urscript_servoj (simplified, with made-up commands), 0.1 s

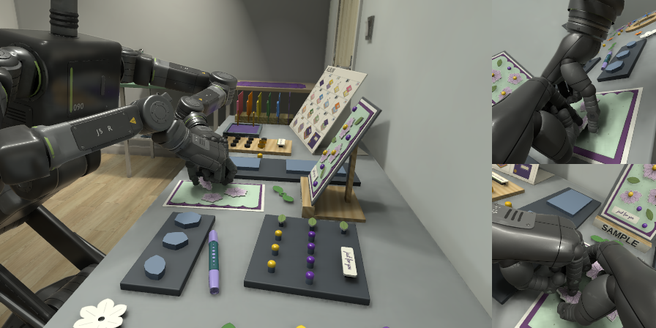R joints 74 50 -71 121 58 -54 56, 474 -66 23, -9 37 -92, 92 39 6, 50, tips 15 14 125, 24 79 125, 7 80 125, -10 40 66, -21 39 59. L joints 85 33 -96 123 9 -46 84, 465 -68 29, 27 -44 -86, -69 53 -49, 0, tips 21 -44 80, 17 -48 124, 7 -44 74, -10 -40 66, -22 -39 60. Torso joints 179. Base. Camera 763 -785 325, -26 91 -32, 96 28 3
right: servoj([1.2919, 0.8683, -1.2391, 2.1037, 1.0189, -0.9486, 0.9736])
right: rq_move(122)
right: set_thumb([0.015, 0.014, 0.125])
right: set_index([0.024, 0.079, 0.125])
right: set_middle([0.007, 0.080, 0.125])
right: set_ring([-0.010, 0.040, 0.066])
right: set_little([-0.021, 0.039, 0.059])
left: servoj([1.4856, 0.5799, -1.6786, 2.1381, 0.1538, -0.8009, 1.4716])
left: rq_move(255)
left: set_thumb([0.021, -0.044, 0.080])
left: set_index([0.017, -0.048, 0.124])
left: set_middle([0.007, -0.044, 0.074])
left: set_ring([-0.010, -0.040, 0.066])
left: set_little([-0.022, -0.039, 0.060])
set_torso([0.179])
set_base([0.000, 0.000, 0.0000])

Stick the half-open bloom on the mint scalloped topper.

right: servoj([1.2914, 0.8683, -1.2390, 2.1052, 1.0180, -0.9495, 0.9747])
right: rq_move(121)
left: servoj([1.4794, 0.5802, -1.6789, 2.1370, 0.1477, -0.8001, 1.4720])
left: set_thumb([0.021, -0.045, 0.081])
left: set_index([0.017, -0.047, 0.124])
left: set_ring([-0.010, -0.039, 0.067])
left: set_little([-0.022, -0.038, 0.060])
set_base([0.000, 0.000, -0.0002])
